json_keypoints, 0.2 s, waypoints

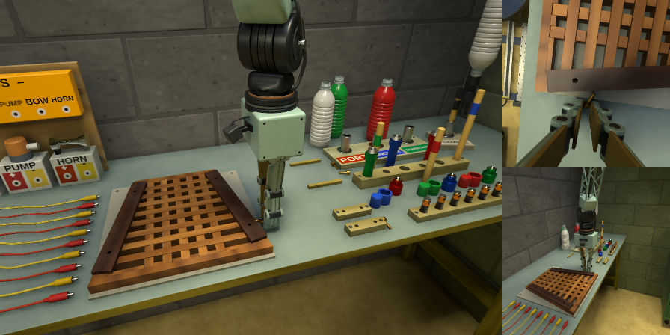R 621 -522 27, 0 0 -100, 100 0 0, 14. Base. Camera 152 -356 429, 84 -23 -50, -27 -96 -2
{"arm": {"points": [621.4, -521.6, 146.6, 604.4, -521.9, 26.6, 638.0, -522.0, 26.5]}, "base": [0.0, 0.0, 0.000]}

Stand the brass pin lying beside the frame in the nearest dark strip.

{"arm": {"points": [616.5, -532.8, 146.6, 606.4, -533.3, 26.6, 626.4, -533.4, 26.6]}}
